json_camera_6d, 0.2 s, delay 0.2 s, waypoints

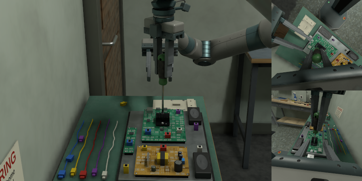R 80 -46 1356, -5 77 -63, -100 -1 7, 60. L 88 -60 1274, 2 92 39, 67 27 -69, 33. Base. Camera 629, -2 -92 -39
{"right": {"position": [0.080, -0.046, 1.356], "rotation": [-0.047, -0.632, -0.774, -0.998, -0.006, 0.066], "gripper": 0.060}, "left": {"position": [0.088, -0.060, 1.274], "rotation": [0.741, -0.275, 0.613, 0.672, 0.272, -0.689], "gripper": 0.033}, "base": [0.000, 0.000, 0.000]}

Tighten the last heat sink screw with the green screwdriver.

{"right": {"position": [0.080, -0.046, 1.355], "rotation": [-0.049, -0.637, -0.769, -0.998, -0.007, 0.069], "gripper": 0.060}, "left": {"position": [0.088, -0.059, 1.274], "rotation": [0.982, -0.094, 0.166, 0.189, 0.366, -0.911], "gripper": 0.023}, "base": [0.000, 0.000, 0.001]}
